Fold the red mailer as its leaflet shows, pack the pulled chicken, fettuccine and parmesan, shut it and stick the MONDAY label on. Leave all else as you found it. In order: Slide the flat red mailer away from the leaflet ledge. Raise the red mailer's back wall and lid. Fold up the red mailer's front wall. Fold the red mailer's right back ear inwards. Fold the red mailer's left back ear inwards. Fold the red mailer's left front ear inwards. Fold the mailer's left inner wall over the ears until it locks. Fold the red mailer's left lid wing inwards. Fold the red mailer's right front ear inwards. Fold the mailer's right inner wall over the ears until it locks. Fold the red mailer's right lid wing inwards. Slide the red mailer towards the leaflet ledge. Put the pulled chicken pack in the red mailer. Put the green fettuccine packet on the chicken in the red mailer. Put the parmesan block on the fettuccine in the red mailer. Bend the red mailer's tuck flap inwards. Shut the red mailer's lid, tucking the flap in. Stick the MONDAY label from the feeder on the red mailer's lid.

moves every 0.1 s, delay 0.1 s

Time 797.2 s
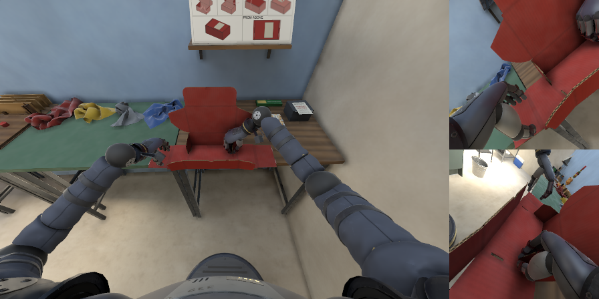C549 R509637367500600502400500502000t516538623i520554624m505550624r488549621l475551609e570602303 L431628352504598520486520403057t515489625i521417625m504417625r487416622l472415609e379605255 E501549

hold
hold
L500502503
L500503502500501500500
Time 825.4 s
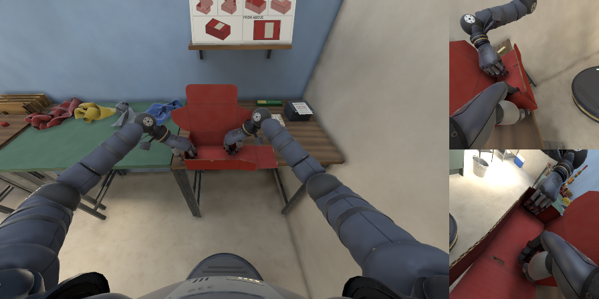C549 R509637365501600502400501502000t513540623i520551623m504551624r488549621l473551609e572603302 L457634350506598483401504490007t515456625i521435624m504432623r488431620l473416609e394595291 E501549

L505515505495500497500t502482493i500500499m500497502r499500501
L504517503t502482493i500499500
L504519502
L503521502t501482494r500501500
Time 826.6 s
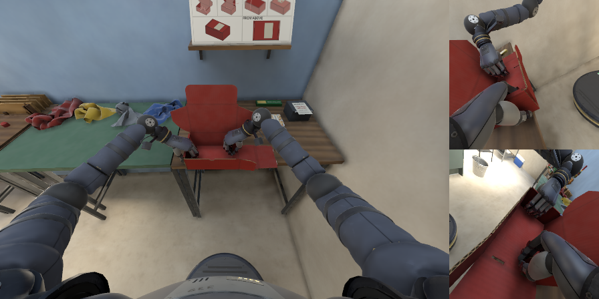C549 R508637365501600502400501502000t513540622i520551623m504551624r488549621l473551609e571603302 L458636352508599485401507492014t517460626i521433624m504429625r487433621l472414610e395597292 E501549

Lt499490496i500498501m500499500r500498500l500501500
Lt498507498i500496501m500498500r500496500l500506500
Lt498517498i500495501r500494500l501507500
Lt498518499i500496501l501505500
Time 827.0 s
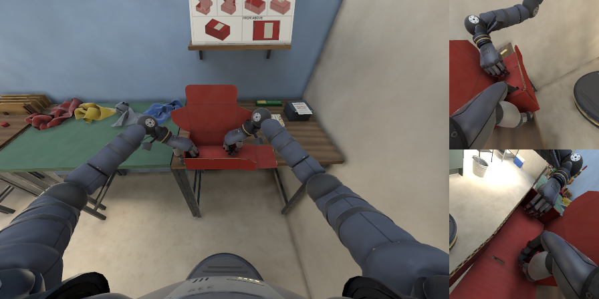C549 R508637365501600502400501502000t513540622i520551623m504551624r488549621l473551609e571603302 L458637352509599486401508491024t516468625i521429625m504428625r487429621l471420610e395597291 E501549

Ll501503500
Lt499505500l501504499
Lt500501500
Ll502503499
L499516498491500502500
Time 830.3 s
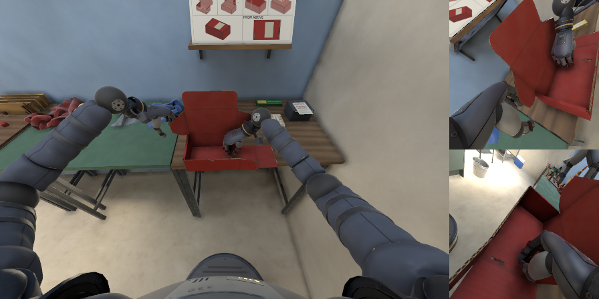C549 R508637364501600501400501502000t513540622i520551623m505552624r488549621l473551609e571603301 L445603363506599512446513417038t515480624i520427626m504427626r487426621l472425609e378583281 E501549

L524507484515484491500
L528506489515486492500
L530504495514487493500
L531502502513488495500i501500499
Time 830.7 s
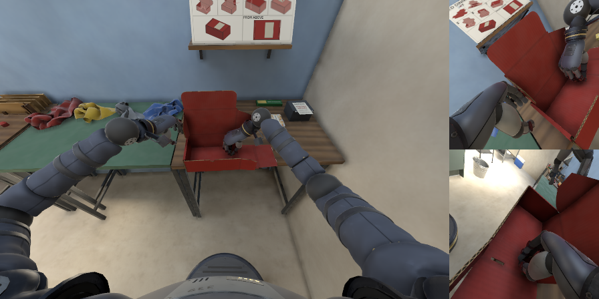C549 R508637364501600501400501502000t513540622i520551623m505552624r488549621l473551609e572603301 L456605358513593534468537413038t515480624i521427626m504427626r487426621l472425609e379592275 E501549

L531502508513489496500
L530503514513491497500
L526504519513494497500
L520505523510496498500
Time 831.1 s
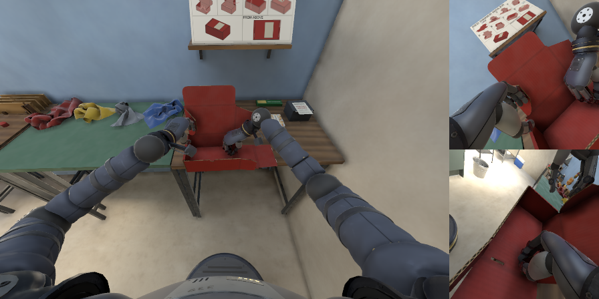C549 R508637364501600501400501502000t513540622i520551623m505552624r488549621l473551609e571603301 L468605363512584553482555418037t515480624i521428624m504427626r487426621l472425609e392605278 E501549

L515504524507497499500i500498501e520512510
L511504524504497500500
L508504523503498500500
L505503519m500499500
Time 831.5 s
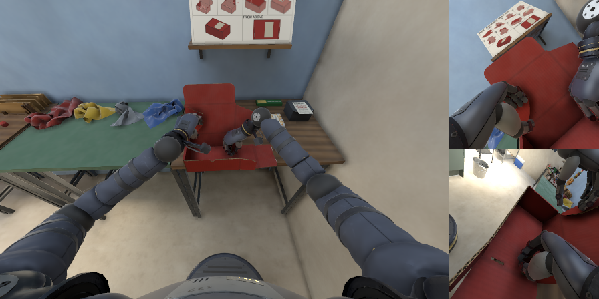C549 R508637364500600501400500502000t513540622i520551623m505552624r488549621l473551609e571603301 L473605372511579560485561422038t515480624i521426625m504428625r487426621l472425609e399609282 E501549

L503502513501499500500i500501500
L501502502m500498500
L500502491498500500500
L497501478497500500500m500497500
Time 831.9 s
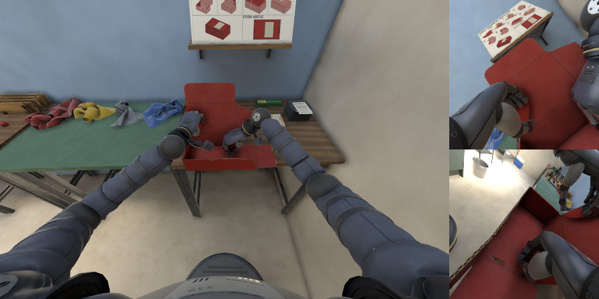C549 R508637364500600501400500502000t513540622i520551623m505552624r488549621l473551609e571603301 L473605372510579560486561422038t515480624i521427625m504427625r487426621l472425609e401610282 E501549

L495501468496500501500
L492500464493502502500m500499500e481493488
L489499465490504502500m500501500e477486490
L487499472487506503500e475479495
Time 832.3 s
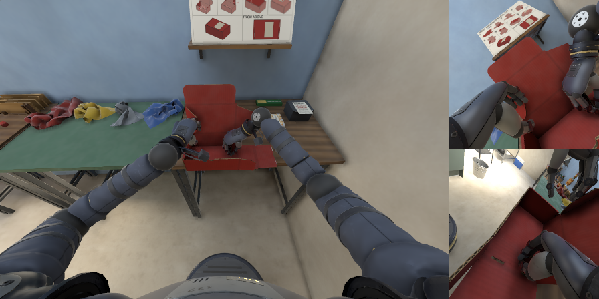C549 R508637364500600501400500502000t513540622i520551623m505552624r488549621l473551609e571603301 L470605357510584553483554418038t515480624i521427625m504426625r487426621l472425609e393608277 E501549

L485502480484509505500
L484502488482512507500
L483503492482514507500
L483503494482514506500
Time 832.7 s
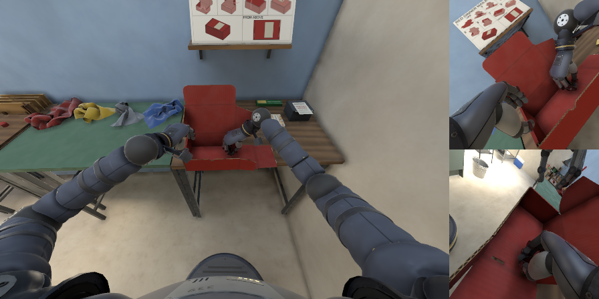C549 R508637364500600501400500502000t513540622i520551623m505552624r488549621l473551609e571603301 L463606349509595530466532412038t515480624i521427625m504427625r487426621l472425609e383596277 E501549

L484503494483513506500
L489503496487510505500
L493502498491506503500
L497502500495503501500
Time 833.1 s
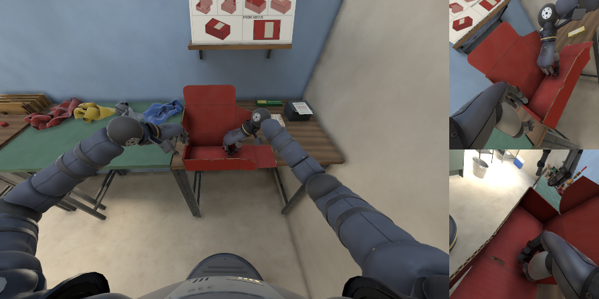C549 R508637364500600501400500502000t513540622i520551623m505552624r488549621l473551609e571603301 L458607345505599510451511414038t515480624i521427625m504427625r487426621l472425609e380589278 E501549

L499501501
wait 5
L501501502
hold
hold
hold
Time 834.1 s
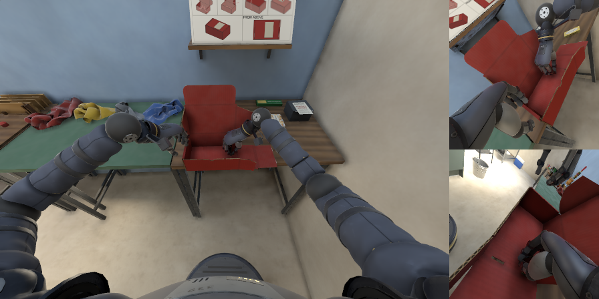C549 R508637364500600501400500502000t513540622i520551623m505552624r488549621l473551609e571603301 L458607345505599509450511414038t515480624i521427625m504427625r487426621l472425609e379588279 E501549

L504502504500504501500t500503500i500496500m500497500r500497500l500496500
L508503505500509503500
L514505506501515505500
L518506508501521507500m500499500
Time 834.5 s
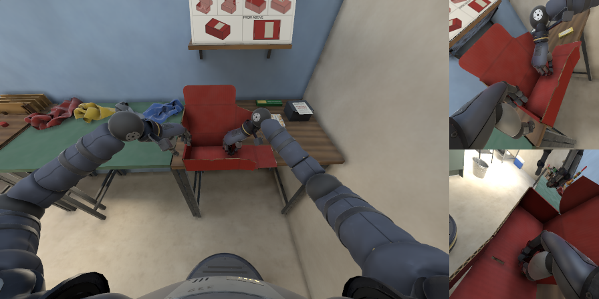C549 R508637364500600501400500502000t513540622i520551623m505552624r488549621l473551609e571603301 L461607346502599510440509421043t515482624i521424625m504424625r487424621l472421609e382589281 E501549

L521507508501524508500
L521507510501523507500
L521511515501520506500
L520517521501515504500
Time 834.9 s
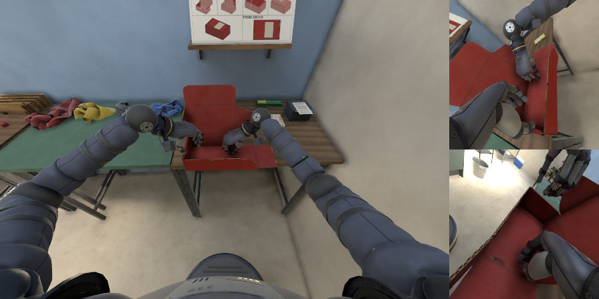C549 R508637364500600501400500502000t513540622i520551623m505552624r488549621l473551609e571603301 L469610350495599512417503445044t515483624i521424625m504424625r487423621l472421609e389589290 E501549

L516530521501508502500
L509542518
L503548511500500500500
L501547505
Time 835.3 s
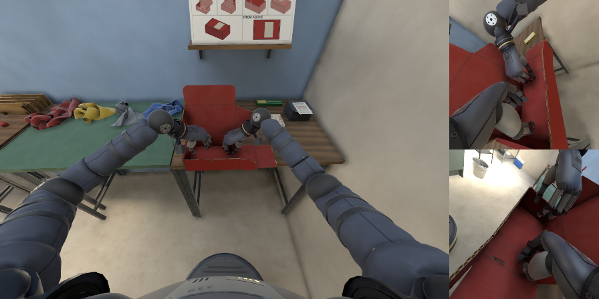C549 R508637364500600501400500502000t513540622i520551623m505552624r488549621l473551609e571603301 L474626356494599513413501451044t515483624i521423625m504424625r487423621l472421609e395595291 E501549

L500537502
L500526501
L500517502
L500513502
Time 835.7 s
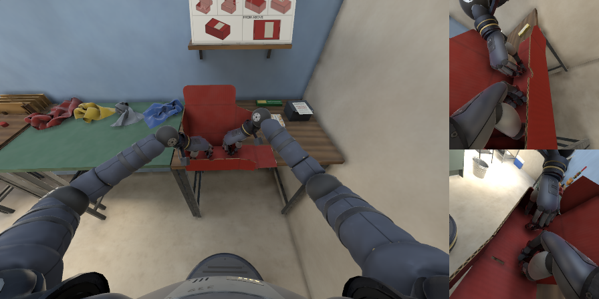C549 R508637364500600501400500502000t513541622i520551623m504552624r488549621l473551609e571603301 L474637357494599513413502451045t515484624i521424625m504424625r487423621l472421609e396599289 E501549

L500514501
L499516501
hold
Lt501498500i500498500
Li500497501
Lt502497501
R500503504499500500500
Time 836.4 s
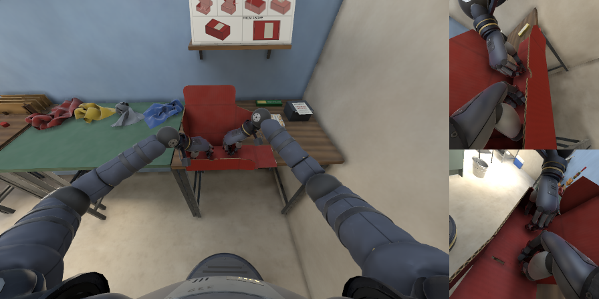C549 R508637365500600502400500502000t513541622i520551623m504552624r488549621l473551609e571603302 L474637357494599514413502451045t514485624i521425625m504424625r487423621l472421609e396599290 E501549

hold
Li500496501
R500503503500500500500 Lt502496500
R500502503
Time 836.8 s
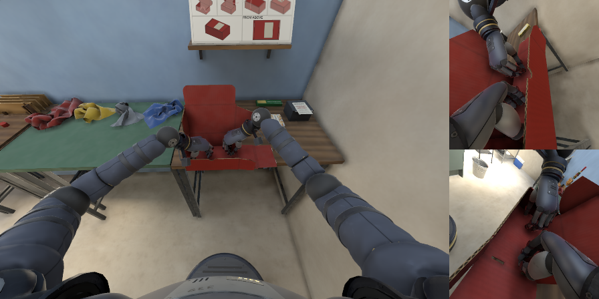C549 R507637365500600502400500502000t514541622i520551623m505552624r488549621l473551609e571603301 L474637357494599514413502451045t514484625i521425625m504424625r487423621l472421609e396599289 E501549

Lt503496500i501495500
R500502503499500500500
Lt503495500i501494500
Rt501507498i500498500
Rt500503499i500499500m500498500 L499516501499500500500
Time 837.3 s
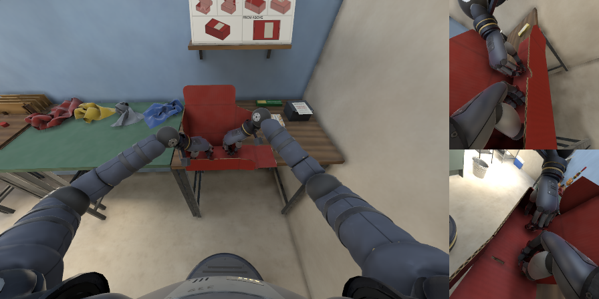C549 R508637365500600502400500502000t514541623i521551624m504552625r488549621l473551609e571603301 L474637357494599514413501451045t515484624i521424625m504424625r487423621l472421609e396599289 E501549

Rt500499500i500500499m500501500 Li500495501
Rt500498500i500502500m500502500r500502500l500502500
Rt500498500i500503500m500503500r500504500l500504500
Rt500496500i500504500m500504500r500505500l500505500 Lt503495500
Rt500489501i500511501m500509500r500511500l499511500 Li500494501
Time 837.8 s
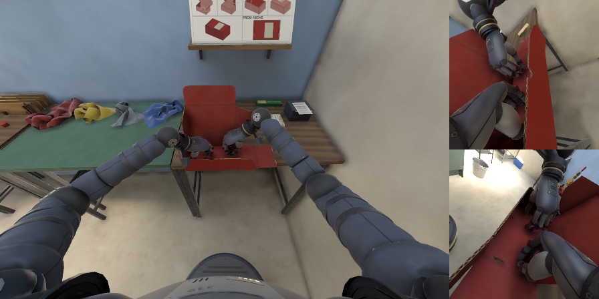C549 R508637365500600502400500502002t514538623i521555624m504555624r488553621l473555609e571603301 L474637357494599514413501451045t515484624i521424625m504424625r487423621l472421609e396599289 E501549

Rt501477501i500521501m500519500r500521501l500518500
Rt501467500i500524501m500520501r500524501l500527500
R500503503t501469498i500523500m500516500l501518500 Lt503494500
Rt501481498i500517499m500511500r500511499l500511499
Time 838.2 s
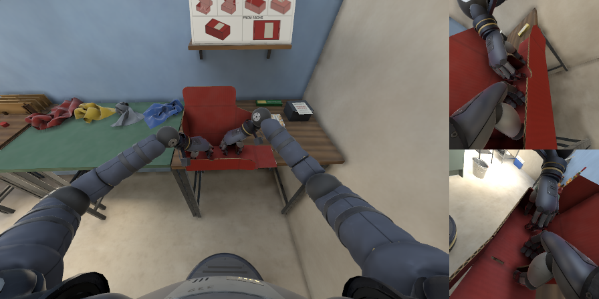C549 R508637365500600502400500502058t515505623i521580625m504576625r488578622l473582610e571603301 L474637357494599514413501451045t515484624i521424625m504424625r487423621l472421609e396599289 E501549

Rt500502500i500512499m500507500 Li500493501
Rt500510502i500502501
Rt500513502i500491501m500499500 Lt504494500
Rt501522500i500481500m500495500
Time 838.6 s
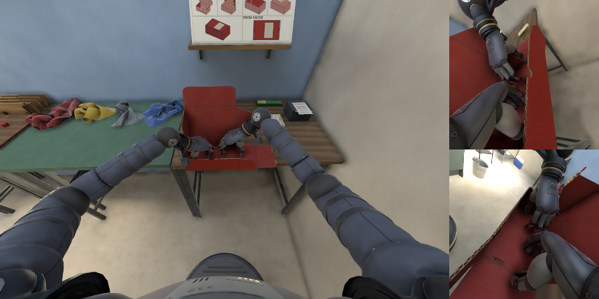C549 R508637365500600502400500502062t515508624i521587625m504582625r488583621l473585609e571603301 L474637357494599514413502451044t515483624i521424625m504424625r487423621l472421609e396599289 E501549

Rt502530496i500478498m500492499
Rt501522496i500489499m500496499
Rt499485501i500511501m500506501
Rt498473502i500516501
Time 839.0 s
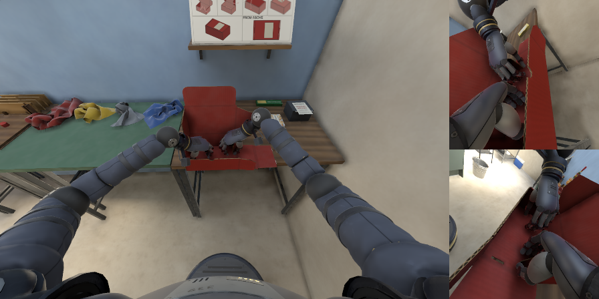C549 R508637365500600502400500502031t516528623i521571624m504577624r488583621l473585609e571603301 L474637357494599514413502451044t515483624i521424625m504424625r487423621l472421609e396599289 E501549

R501503502t499481502i500517501
R502505501499500499500t499491500i500507500
R504495500498501499500t500499500i500501500 Li501493501
R507480501499503499500t500501500m500501500 Lt504494500
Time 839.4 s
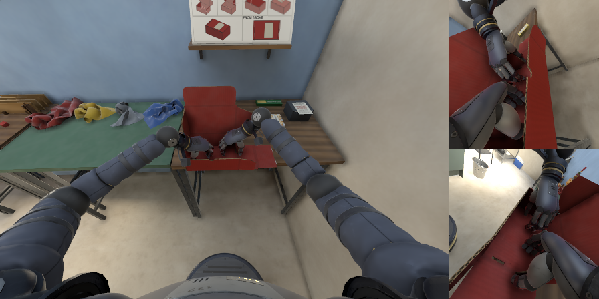C549 R508636364501600501400501502061t515508624i521586625m504583625r488583621l473585609e572603301 L474637357494599514413502451044t515483624i521424625m504424625r487423621l472421609e396599289 E501549

R510463503500506500500t500502500i500498500
R515453503500509501500i500498500 Li500492501
R524459499501514503500
R535475492502519507500
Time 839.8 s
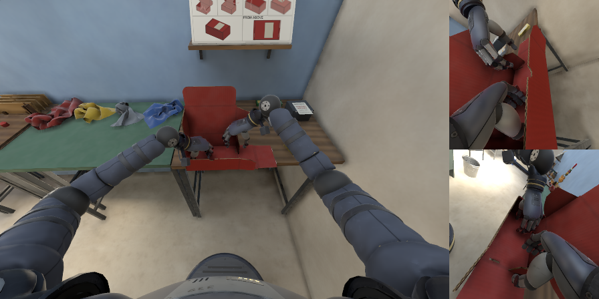C549 R515618363499600502401499516059t515510624i521584625m504583625r488583621l473585609e579600301 L474637357494599514413502451044t515483624i521423626m504424625r487423621l472421609e396599289 E501549

R545491487503524511500
R552500483505527514500
R550507479506527514500
R542513476507526514500 Li499492501
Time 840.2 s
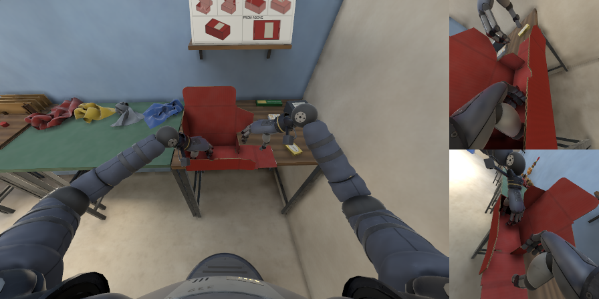C549 R534616355483598513416479550058t515510624i521583625m504583625r488583621l473585609e599610279 L474637357494599514413502451044t515483625i521424626m504424625r487423621l472421609e395599289 E501549

R529523471510523515500e531522418
R515535465513520514500e529512410
R506542461515518514500e523502409
R502544460515517514500e509499411
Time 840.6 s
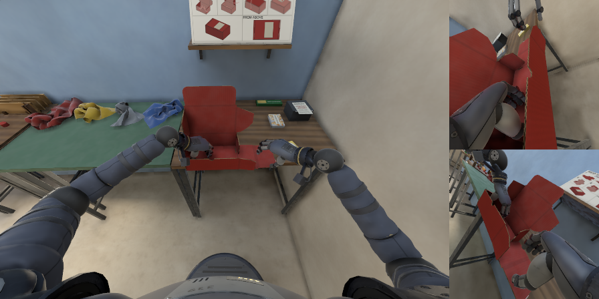C549 R542629339470586541445449566058t515510624i521583625m504583625r488583621l473585609e611615243 L474636357494599514413502451044t515483624i521424626m504424625r487423621l472421609e395599289 E501549

R492542465513514512500e484510425
R479536474510510508500 Li500491500
R477526493505506505500
R485513513
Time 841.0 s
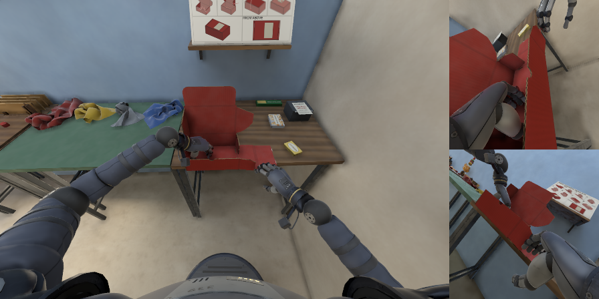C549 R535640330467576556460436565058t515510624i521583625m504583625r488583621l473585609e600622220 L474637357494599514413502451044t515482624i521423626m504424625r487423621l472421609e396599290 E501549

R493506526500499500500
R497503531
R493501531497499498500
R487498529493502497500 Li501493501
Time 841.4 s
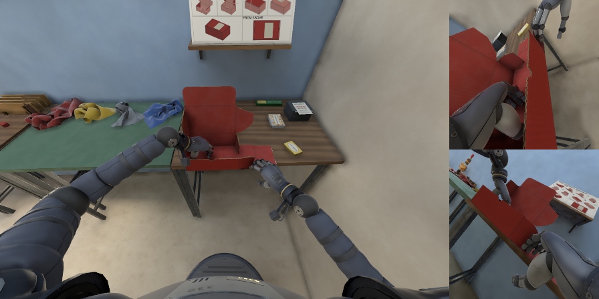C549 R532641341467577555459436565058t515510624i521583625m504583625r488583621l473585609e597626230 L473637357494599514413501451045t515483624i521423625m504424625r487423621l472421609e395599289 E501549

R481495522487508494500
R480492514482515492500
R482489508478519492500e431520527 Lt504494500i501493501
R483488506477521492500e454507543
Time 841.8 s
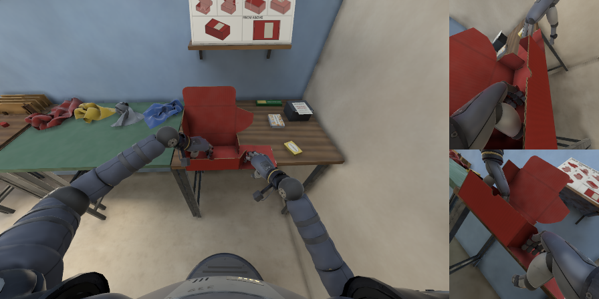C549 R525638346484591539467458584057t515510624i520581625m504583625r488583621l473585609e571636240 L474637357494599514413502451044t515483624i521422626m504424625r487423621l472421609e396599289 E501549

R483487506476521492500e472497558
R481487507475521494500i501502500e479488568 Lt504495500i500494500
R482489507478517496500e484483562 Li500494500
R486492506484512497500e489484547
